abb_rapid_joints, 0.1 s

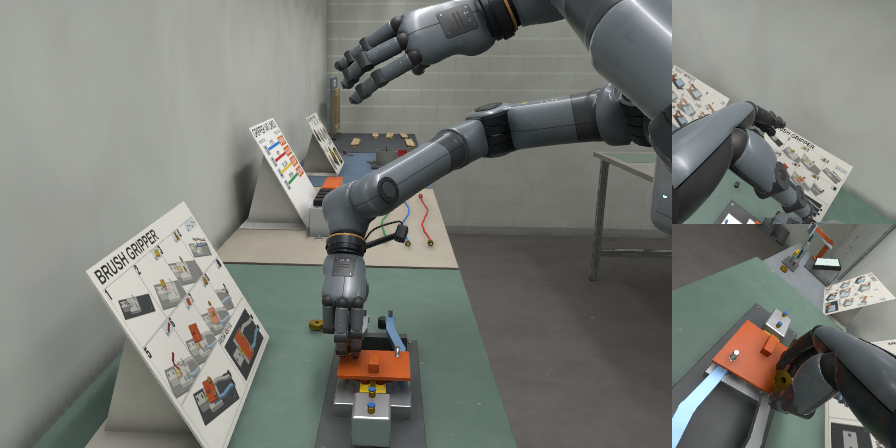R joints 62 57 -72 94 105 -48 -45, 577 -114 82, 0 -2 -100, 13 99 -2, 30, tips 16 23 124, 26 71 125, 6 70 124, -13 40 66. L joints 77 57 -33 119 -127 89 -54, 540 2 500, 49 -68 -55, -80 -60 4, 96, tips 17 13 122, 29 -106 123, 6 -107 125, -18 -107 121. Torso joints 685. Base. Camera 599 853 505, 0 -97 -23, -100 0 0
T_ROB_R: MoveAbsJ [61.9,57.1,-72.5,93.9,105.3,-48.4,-45.5], vmax, fine, tool0;
T_ROB_R: g_MoveTo 30.5;
T_ROB_R: Set_thumb [16.3,23.3,123.6];
T_ROB_R: Set_index [25.7,70.6,125.1];
T_ROB_R: Set_middle [5.6,69.9,124.3];
T_ROB_R: Set_ring [-13.1,40.2,66.2];
T_ROB_L: MoveAbsJ [76.6,57.2,-33.3,118.8,-127.0,88.7,-54.2], vmax, fine, tool0;
T_ROB_L: g_MoveTo 96.0;
T_ROB_L: Set_thumb [16.8,12.6,122.0];
T_ROB_L: Set_index [29.1,-106.0,123.5];
T_ROB_L: Set_middle [5.6,-106.9,124.6];
T_ROB_L: Set_ring [-18.0,-107.0,121.0];
Set_torso [685.0];
Set_base [0.0,0.0,0.0];

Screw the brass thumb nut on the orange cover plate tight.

T_ROB_R: MoveAbsJ [62.9,48.2,-67.6,79.6,114.0,-67.7,-73.4], vmax, fine, tool0;
T_ROB_R: g_MoveTo 29.2;
T_ROB_R: Set_thumb [16.3,24.8,123.6];
T_ROB_R: Set_index [25.5,68.6,124.5];
T_ROB_R: Set_middle [5.6,69.4,124.4];
T_ROB_R: Set_ring [-13.2,40.2,66.3];
T_ROB_L: MoveAbsJ [76.4,57.4,-33.2,118.8,-126.9,88.5,-54.3], vmax, fine, tool0;
Set_base [0.1,0.0,0.0];
